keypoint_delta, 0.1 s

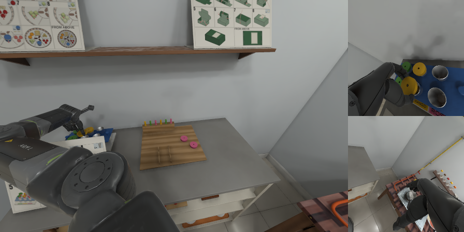R 428 76 -39, 0 100 0, 77 0 64, 96, tips 15 -12 123, 21 106 124, 4 106 125, -13 107 122, -28 104 102. L -590 516 545, 0 100 0, 82 0 -58, 48, tips 15 -15 125, 24 -78 125, 6 -78 125, -10 -43 56, -22 -42 51. Base. Head 50 35. Camera 664, 0 58 81, 100 0 0

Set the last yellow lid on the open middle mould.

R500500500500500500500500500 L501500500488499509513499491t501488499i499507500m500506499r500500500l500500500 B500500500
